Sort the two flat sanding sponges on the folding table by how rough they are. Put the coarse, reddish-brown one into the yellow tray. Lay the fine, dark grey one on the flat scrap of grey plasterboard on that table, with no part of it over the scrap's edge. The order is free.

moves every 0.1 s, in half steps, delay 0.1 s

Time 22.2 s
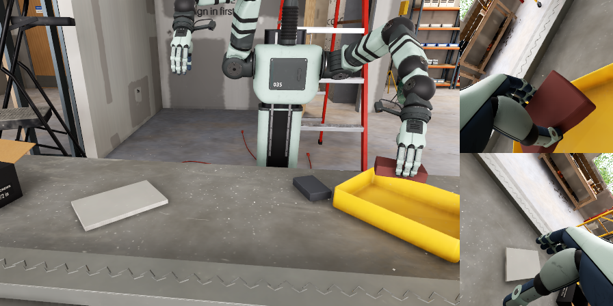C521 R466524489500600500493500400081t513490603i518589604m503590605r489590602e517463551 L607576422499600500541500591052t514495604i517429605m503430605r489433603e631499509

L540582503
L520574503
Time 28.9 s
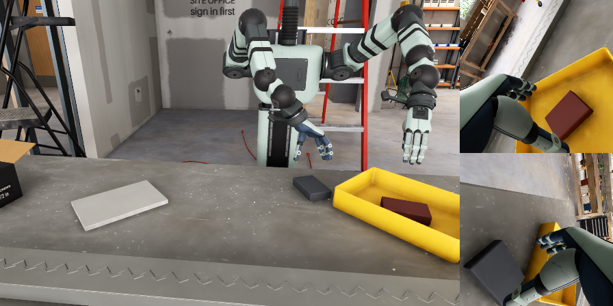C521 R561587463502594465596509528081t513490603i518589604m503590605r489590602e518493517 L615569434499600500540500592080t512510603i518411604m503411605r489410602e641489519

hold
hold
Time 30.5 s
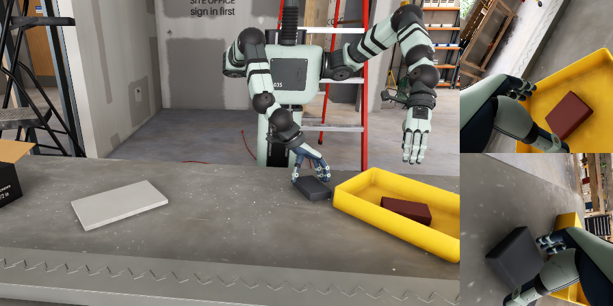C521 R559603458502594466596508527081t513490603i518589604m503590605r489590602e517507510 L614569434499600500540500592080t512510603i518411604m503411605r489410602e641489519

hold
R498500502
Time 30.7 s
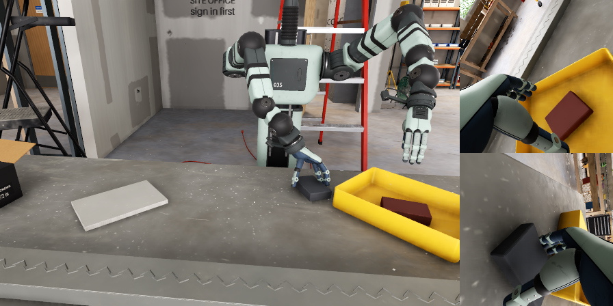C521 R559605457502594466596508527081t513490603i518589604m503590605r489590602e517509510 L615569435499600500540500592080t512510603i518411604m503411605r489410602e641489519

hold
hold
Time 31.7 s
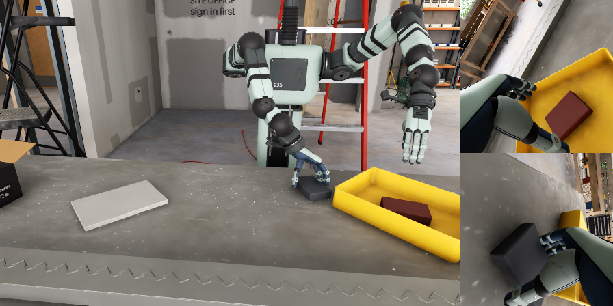C521 R559605457502594466596508527079t513494604i518585605m503585605r490585602e517510510 L615569435499600500540500592080t512510603i518411604m503411605r489410602e641489519

Rt500502500i500499500m500499500r500495500
Rt500507500i500497500m500498500r500495500
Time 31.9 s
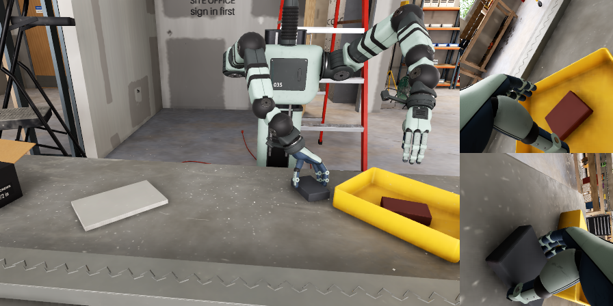C521 R559605457501594466596508527066t513500605i518578605m503579605r490579602e517510510 L615569435499600500540500592080t512510603i518411604m503411605r489410602e641489519

Rt500513501i500493501m500496500r500495500
R498496502t500514500i500491500
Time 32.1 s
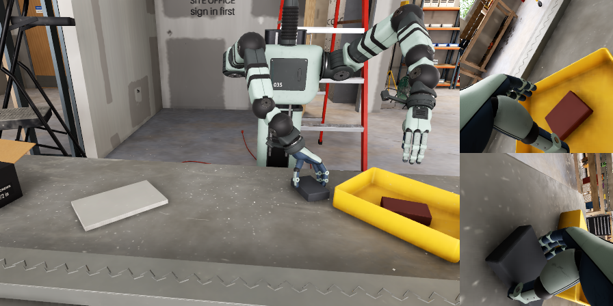C521 R559605457501594466596509527066t513500604i518579605m503579605r490576602e517510510 L615569435499600500540500592080t512510603i518411604m503411605r489410602e641489519

R496478502t500511500m500496500
R490456502t500510500i500494500m500496500r500497500
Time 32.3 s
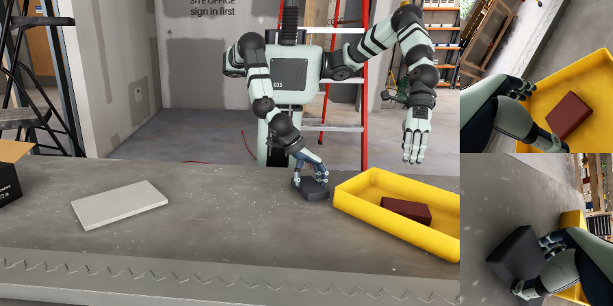C521 R559605457501594465596509527056t513507605i518574606m503576605r490574602e517509510 L615569435499600500540500592080t512510603i518411604m503411605r489410602e641489519

R462442497498506500500t500509499i500494500m500495500r500495500
R428442492500512500500t500506499i500496500m500496500r500495500
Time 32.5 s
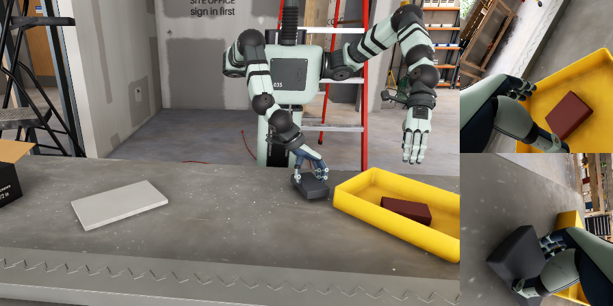C521 R558601457501594465596509527052t513509605i518572605m503574605r490573602e516506511 L615569434499600500540500592080t512510603i518411604m503411605r489410602e641489519

R402454489500520500500t500504500r500495500
R392472487500528500500t500503500i500497500m500497500r500495500
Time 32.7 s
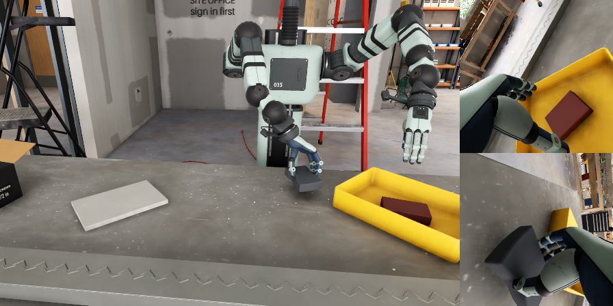C521 R552594456500594465597509523049t513510605i518571606m503572605r489570602e513501512 L615569435499600500540500592080t512510603i518411604m503411605r489410602e641489519

R390488487500534500500t500502500
R388494487500534500500i500498500m500498500
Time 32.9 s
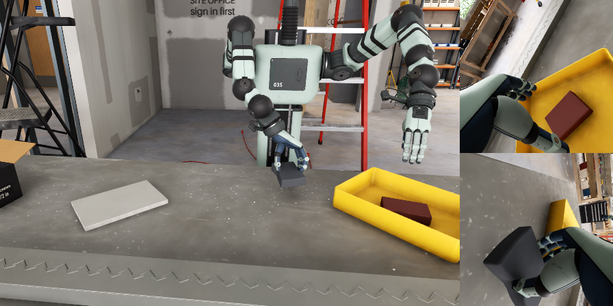C521 R540591455497594465599509513050t513509605i518571606m503572605r489568602e507497514 L614569435499600500540500592080t512510603i518411604m503411605r489410602e641489519

R388496487500534500500t500502500m500499500
R388496487500534502500
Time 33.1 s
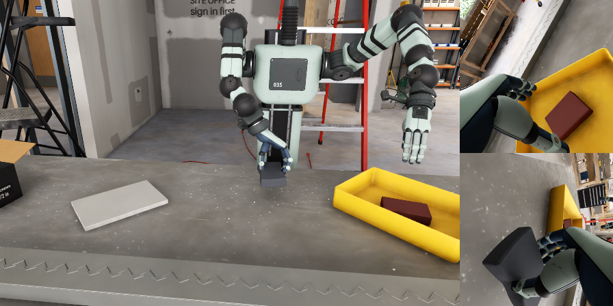C521 R528591453492594466600508501051t513508605i518571606m503571606r489567603e501495515 L614569435499600500540500592080t512510603i518411604m503411605r489410602e641489519

R388498487500536502500i500499500
R388498487500534500500t499503500
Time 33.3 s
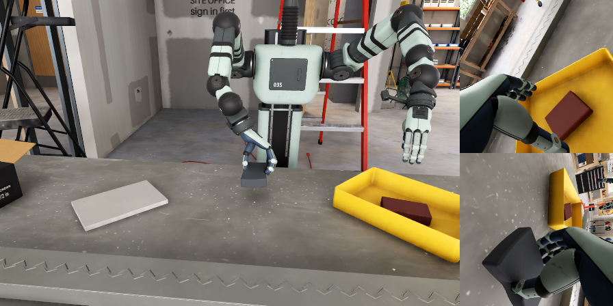C521 R516591452488594467599509488052t513507605i518571606m503571606r489567603e496494516 L614569435499600500540500592080t512510603i518411604m503411605r489410602e641489519

R388498485498534500500
R388498485498534502500
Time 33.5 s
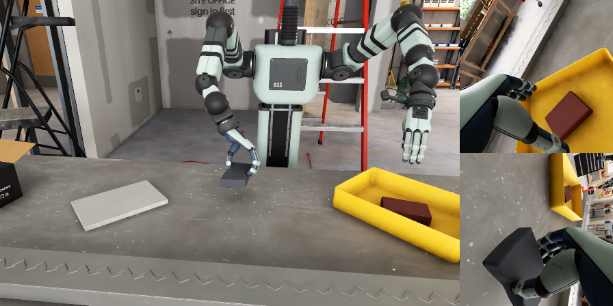C521 R504590450484594469597509476052t513506605i518571606m503571606r489567603e490494517 L614569435499600500540500592080t512510603i518411604m503411605r489410602e641489519

R390498487500534502500
R390498487500534500500
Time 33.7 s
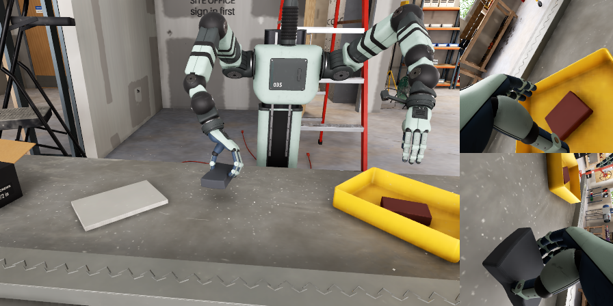C521 R492590448480594471593509464053t513506605i518571606m503571606r489567603e485495518 L614569435499600500540500592080t512510603i518411604m503411605r489410602e641489519

R388498487500536500500
R388498487500536500500
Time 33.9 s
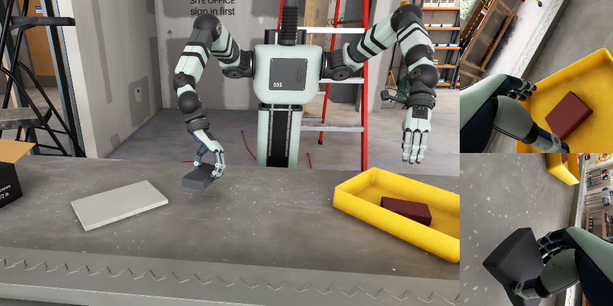C521 R480590447476594474588509452053t513506605i518571606m503571606r489567603e480496519 L614569435499600500540500592080t512510603i518411604m503411605r489410602e641489519

R390496487498534500500
R390498485498534502500
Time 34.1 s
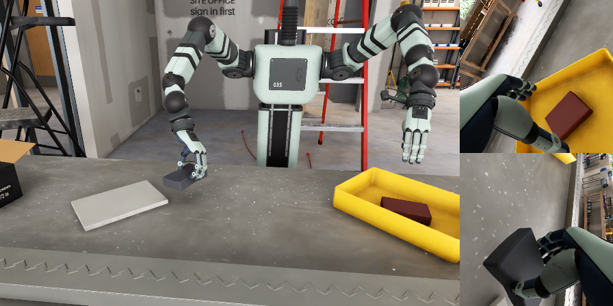C521 R468590445473594478580509441053t513506605i518571606m503571606r489567603e475499520 L614569435499600500540500592080t512510603i518411604m503411605r489410602e641489519

R390498485500534502500t500503500
R390498487500534500500
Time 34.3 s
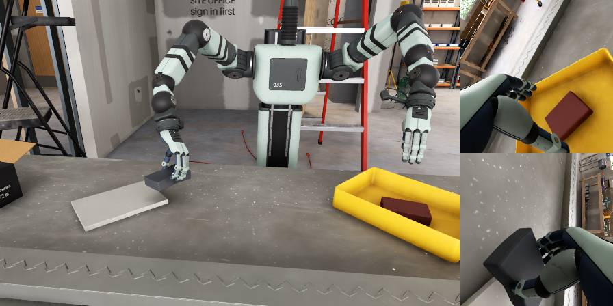C521 R456590444470594481572509432053t513506605i518571606m503571606r489567603e471501521 L614569435499600500540500592080t512510603i518411604m503411605r489410602e641489519

R394500487498528500500
R398504487498520500500
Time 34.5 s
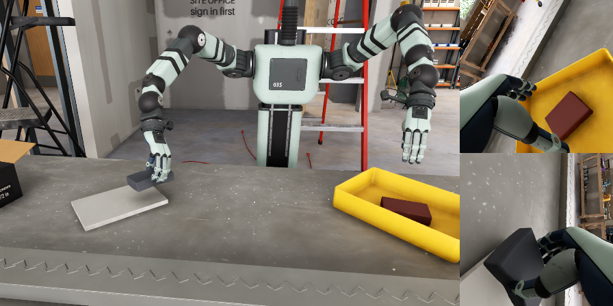C521 R444590442468594485563509423053t513505605i518571606m503571606r489567603e467506521 L614569435499600500540500592080t512510603i518411604m503411605r489410602e641489519

R422510490500512500500
R450512497
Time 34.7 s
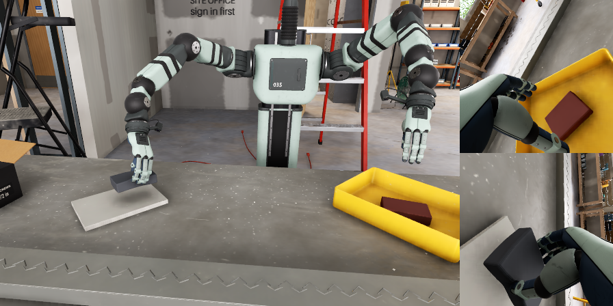C521 R433591441467594487557509418054t513505605i518571606m503571606r489567603e462513522 L614569435499600500540500592080t512510603i518411604m503411605r489410602e641489519

R478508501
R494502502498500502500
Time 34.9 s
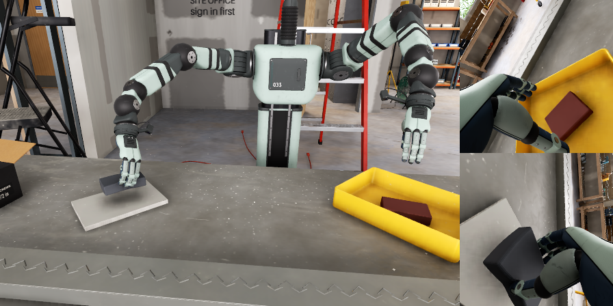C521 R427593440467594489555509417054t513505605i518571606m503571606r489567603e460520522 L614569435499600500540500592080t512510603i518411604m503411605r489410602e641489519

hold
R504496502
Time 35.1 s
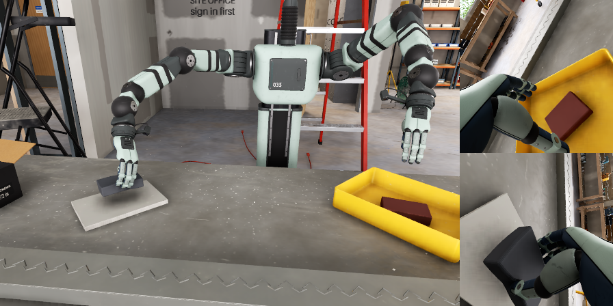C521 R426593440467594488555509417054t513505605i518571606m503571606r489567603e459521522 L614569435499600500540500592080t512510603i518411604m503411605r489410602e641489519

hold
hold
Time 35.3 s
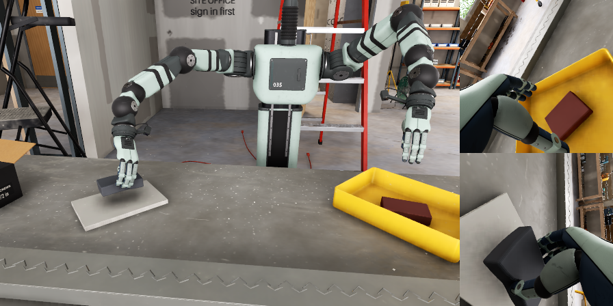C521 R426593440467593488555509417054t513505605i518571606m503571606r489567603e459521522 L614569435499600500540500592080t512510603i518411604m503411605r489410602e641489519

R504498504
R506496504
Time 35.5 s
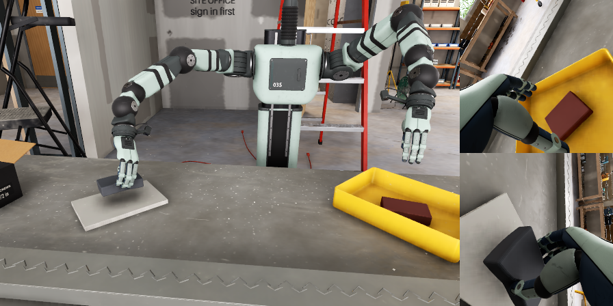C521 R426593440466593488555509417054t513505605i518571606m503571606r489567603e459521522 L614569435499600500540500592080t512510603i518411604m503411605r489410602e641489519

R506496504
hold
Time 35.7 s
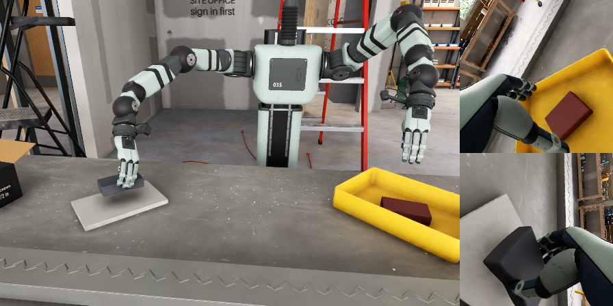C521 R427593440467593488555509417054t513505605i518571606m503571606r489567603e460520522 L614569435499600500540500592080t512510603i518411604m503411605r489410602e641489519

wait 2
R502500504
R502512504
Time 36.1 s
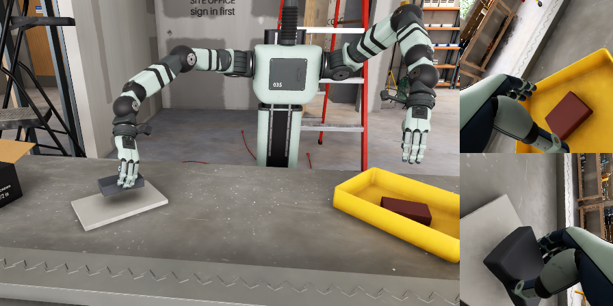C521 R427593440466593488555509417054t513505605i518571606m503571606r489567603e460520522 L614569435499600500540500592080t512510603i518411604m503411605r489410602e641489519

R502526504
R502536502
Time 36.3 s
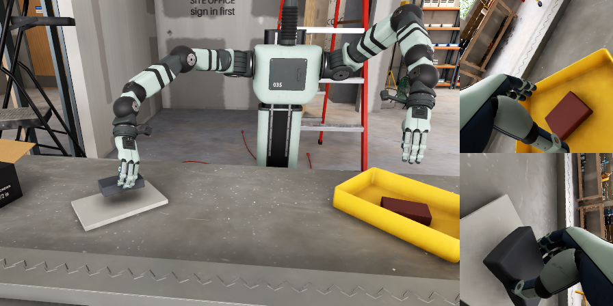C521 R427594440466593488555509417054t513505605i518571606m503571606r489567603e460521522 L614569435499600500540500592080t512510603i518411604m503411605r489410602e641489519

R502538504
R502528504
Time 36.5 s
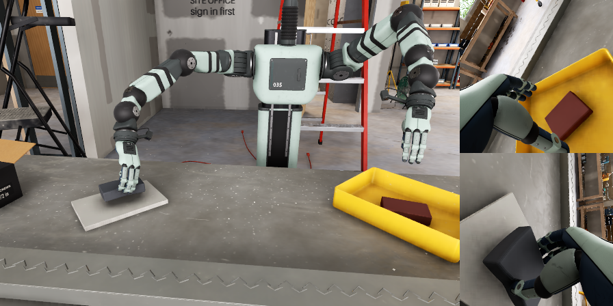C521 R427598440466593488555509417054t513505605i518571606m503571606r489567603e460524522 L614569435499600500540500592080t512510603i518411604m503411605r489410602e641489519

R502518504
hold
